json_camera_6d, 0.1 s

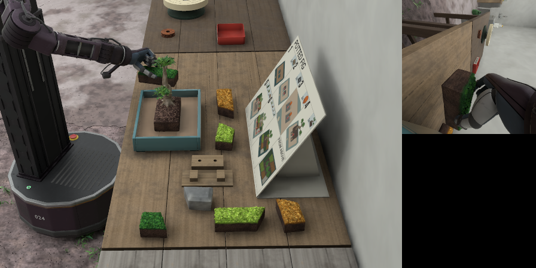R -148 -211 1751, 82 55 17, 23 -58 78, 31, tips 14 9 104, 14 67 105, 6 37 53, -9 36 47, -18 35 42. Base. Camera 957, -2 -80 -59
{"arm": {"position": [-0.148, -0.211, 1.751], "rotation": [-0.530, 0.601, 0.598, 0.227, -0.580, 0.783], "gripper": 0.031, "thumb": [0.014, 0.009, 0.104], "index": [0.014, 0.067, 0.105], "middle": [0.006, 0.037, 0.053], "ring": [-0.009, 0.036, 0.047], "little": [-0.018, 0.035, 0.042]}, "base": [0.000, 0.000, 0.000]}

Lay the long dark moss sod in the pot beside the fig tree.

{"arm": {"position": [-0.149, -0.212, 1.751], "rotation": [-0.530, 0.601, 0.598, 0.226, -0.580, 0.783], "gripper": 0.015, "thumb": [0.014, 0.024, 0.103], "index": [0.014, 0.052, 0.103], "middle": [0.006, 0.037, 0.053], "ring": [-0.009, 0.036, 0.047], "little": [-0.018, 0.035, 0.042]}, "base": [0.000, -0.010, 0.029]}
